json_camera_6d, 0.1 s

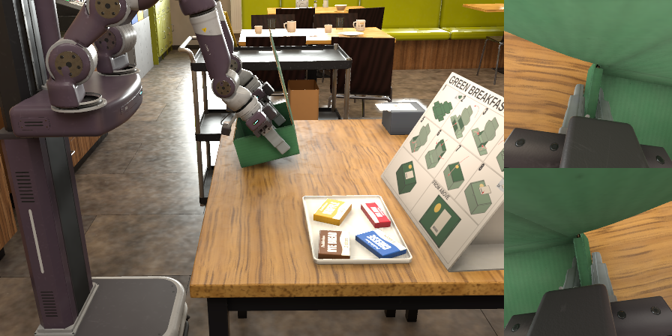R 82 -57 1347, 67 70 27, -2 37 -93, 13. L 85 -150 1570, 67 69 27, -2 38 -92, 13. Base. Camera 520, -2 -92 -38
{"right": {"position": [0.082, -0.057, 1.347], "rotation": [0.745, -0.615, -0.258, -0.015, 0.371, -0.929], "gripper": 0.013}, "left": {"position": [0.085, -0.150, 1.570], "rotation": [0.745, -0.611, -0.269, -0.019, 0.383, -0.924], "gripper": 0.013}, "base": [0.000, 0.000, 0.000]}

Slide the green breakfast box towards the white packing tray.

{"right": {"position": [0.084, -0.052, 1.344], "rotation": [0.743, -0.619, -0.253, -0.015, 0.363, -0.932], "gripper": 0.000}, "left": {"position": [0.088, -0.149, 1.573], "rotation": [0.743, -0.615, -0.266, -0.009, 0.388, -0.922], "gripper": 0.000}, "base": [0.049, -0.016, 0.001]}
